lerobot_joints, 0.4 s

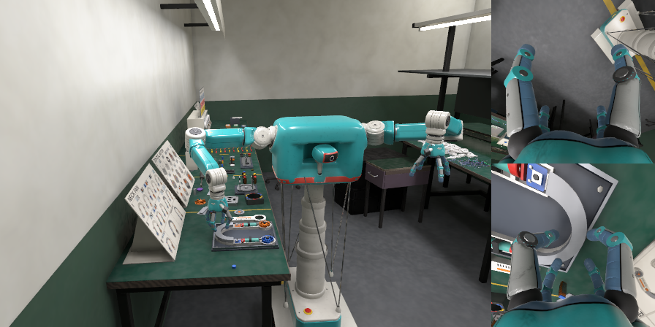R joints 27 93 -43 112 -93 71 -39, 353 -488 861, 0 0 -100, -39 -92 0, 57, tips 0 -35 123, 35 0 123, 0 35 123, -35 0 123. L joints 65 81 -39 113 -78 107 -40, 394 360 1071, 0 0 -100, 0 -100 0, 126, tips 0 73 123, 73 0 123, 0 -73 123, -73 0 123. Torso joints 436. Base. Camera 1610 -420 1516, -95 4 -30, 5 100 -2
{"right_j1.pos": 27.1, "right_j2.pos": 93.3, "right_j3.pos": -43.1, "right_j4.pos": 111.6, "right_j5.pos": -92.8, "right_j6.pos": 70.5, "right_j7.pos": -39.3, "right_grip.pos": 45, "right_thumb_x.pos": 0.0, "right_thumb_y.pos": -35.3, "right_thumb_z.pos": 122.8, "right_index_x.pos": 35.3, "right_index_y.pos": 0.0, "right_index_z.pos": 123.0, "right_middle_x.pos": 0.0, "right_middle_y.pos": 35.2, "right_middle_z.pos": 122.9, "right_ring_x.pos": -35.2, "right_ring_y.pos": 0.0, "right_ring_z.pos": 123.2, "left_j1.pos": 65.0, "left_j2.pos": 80.7, "left_j3.pos": -38.7, "left_j4.pos": 113.5, "left_j5.pos": -77.6, "left_j6.pos": 106.7, "left_j7.pos": -39.8, "left_grip.pos": 100, "left_thumb_x.pos": 0.0, "left_thumb_y.pos": 72.7, "left_thumb_z.pos": 123.1, "left_index_x.pos": 72.8, "left_index_y.pos": 0.0, "left_index_z.pos": 123.1, "left_middle_x.pos": 0.0, "left_middle_y.pos": -72.8, "left_middle_z.pos": 123.1, "left_ring_x.pos": -72.8, "left_ring_y.pos": 0.0, "left_ring_z.pos": 123.1, "t1.pos": 435.7, "forward.pos": 0.0, "left.pos": 0.0, "turn_left.pos": 0.0}

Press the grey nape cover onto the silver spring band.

{"right_j1.pos": 27.6, "right_j2.pos": 94.4, "right_j3.pos": -42.5, "right_j4.pos": 112.0, "right_j5.pos": -91.3, "right_j6.pos": 71.3, "right_j7.pos": -59.4, "right_grip.pos": 45, "right_thumb_x.pos": 0.0, "right_thumb_y.pos": -35.2, "right_thumb_z.pos": 122.8, "right_index_x.pos": 35.3, "right_index_y.pos": 0.0, "right_index_z.pos": 123.0, "right_middle_x.pos": 0.0, "right_middle_y.pos": 35.6, "right_middle_z.pos": 122.9, "right_ring_x.pos": -35.6, "right_ring_y.pos": 0.0, "right_ring_z.pos": 123.5, "left_j1.pos": 65.0, "left_j2.pos": 80.7, "left_j3.pos": -38.7, "left_j4.pos": 113.5, "left_j5.pos": -77.6, "left_j6.pos": 106.7, "left_j7.pos": -39.8, "left_grip.pos": 100, "left_thumb_x.pos": 0.0, "left_thumb_y.pos": 72.7, "left_thumb_z.pos": 123.1, "left_index_x.pos": 72.8, "left_index_y.pos": 0.0, "left_index_z.pos": 123.1, "left_middle_x.pos": 0.0, "left_middle_y.pos": -72.8, "left_middle_z.pos": 123.1, "left_ring_x.pos": -72.8, "left_ring_y.pos": 0.0, "left_ring_z.pos": 123.1, "t1.pos": 435.7, "forward.pos": 0.0, "left.pos": 0.0, "turn_left.pos": 0.0}
